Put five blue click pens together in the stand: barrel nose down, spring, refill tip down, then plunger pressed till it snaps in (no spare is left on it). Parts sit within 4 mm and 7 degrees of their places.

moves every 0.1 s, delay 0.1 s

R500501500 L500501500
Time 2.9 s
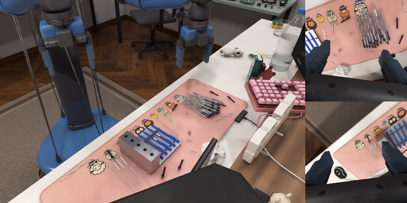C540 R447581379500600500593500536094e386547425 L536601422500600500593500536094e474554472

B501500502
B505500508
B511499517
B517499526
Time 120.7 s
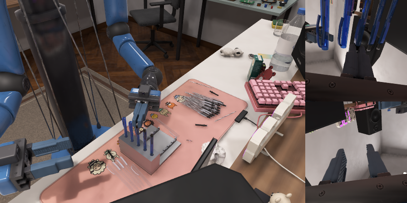C540 R458595322595500533467500595040e397597382 L489611358481500402598499481004e464598484

hold
L500504501501500500500
L500499501500500501510
L500498501
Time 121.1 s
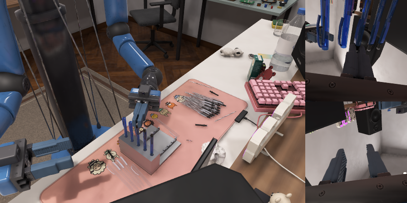C540 R458596322595500533467499595040e397597382 L490611358481500402598500481004e464599485

L500499500
hold
L500500501
L501499506
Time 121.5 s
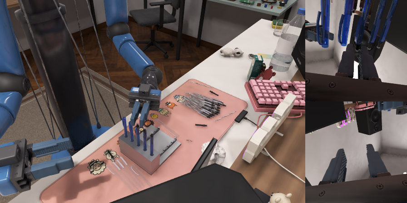C540 R458595322595500533467500595040e397597382 L490610358481500402598500481014e464599485

L503499512
L507500518503497501500
L511501522508495503508
L520505529513492506500
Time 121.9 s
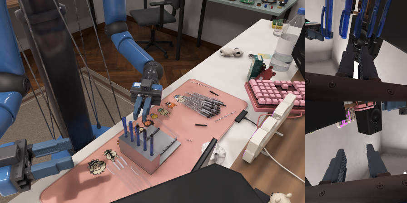C540 R458596322595500533467499595040e397597382 L493610365484505401599503485014e460598491

L529510535517489508500
L536514539520487509500
L539516541521487510500
L540517542520487510500
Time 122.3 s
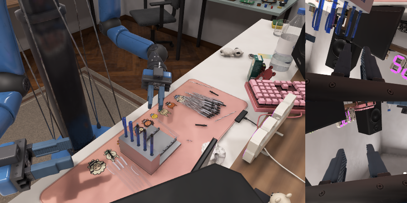C540 R458595322595500533467500595040e397597382 L505614379498529404599516502022e454597495

L541518542520487509500
L541518542520487509500
L541518543520487509500
L541519544520488508500
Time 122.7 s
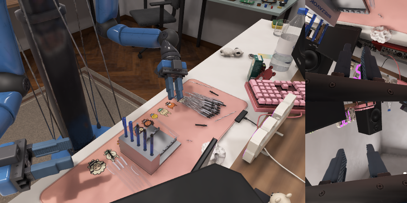C540 R458595322595500533467499595040e397597382 L525622400510559420592526531022e452597490

L541519544520488508500
L540519544520488509500
L540518544520488509500
L539519544520488509500
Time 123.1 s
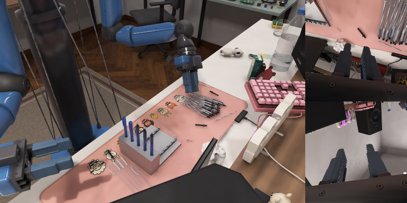C540 R458595322595500533467499595040e397597382 L542629420514581443581524554022e462599482

L539519544520488509500
L539519544520488509500
L538519543520488509500
L535519541520488509500
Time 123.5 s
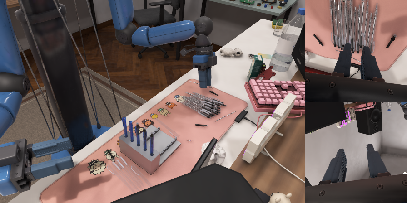C540 R458595322595500533467499595040e397597382 L559637439509595472566516574022e478598477

L532519537519489508500
L526517530516491507500
L519515523513493505500
L512512515508496503500
